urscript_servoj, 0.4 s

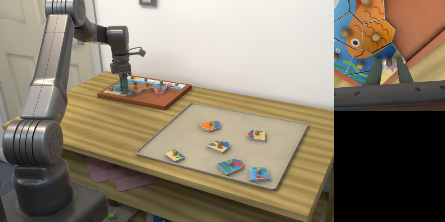R joints -23 59 51 0 70 62, 695 200 38, -1 -1 -100, -63 -78 1, 28. Torso joints 408. Base. Camera -525 -791 683, 76 49 -44, 52 -85 -5
servoj([-0.4053, 1.0260, 0.8978, -0.0066, 1.2254, 1.0905])
rq_move(189)
set_torso([0.408])
set_base([0.000, 0.000, 0.0000])

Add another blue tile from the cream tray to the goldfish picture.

servoj([-0.3738, 0.9510, 0.9195, -0.0087, 1.2786, 0.9524])
set_base([0.000, 0.000, -0.0002])
